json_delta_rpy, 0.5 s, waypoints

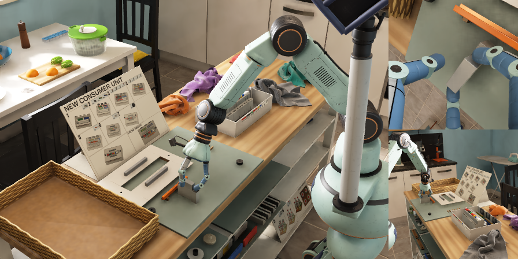R 401 382 83, 3 52 -85, -5 -85 -53, 43, tips 0 -20 147, 30 17 147, -31 17 147. Base. Camera -331 1342 1074, 49 -68 -54, -81 -59 0

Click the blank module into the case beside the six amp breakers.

{"arm": {"position": {"x": 0.0, "y": 0.1, "z": 0.1}, "grip": 0.26, "thumb": {"thumb_x": 0.0, "thumb_y": 9.8, "thumb_z": 0.0}, "index": {"index_x": 0.0, "index_y": 0.7, "index_z": -0.2}, "middle": {"middle_x": -0.2, "middle_y": -0.1, "middle_z": -0.2}}, "base": {"forward": 0.0, "left": -0.1, "turn_left": 0.0}}
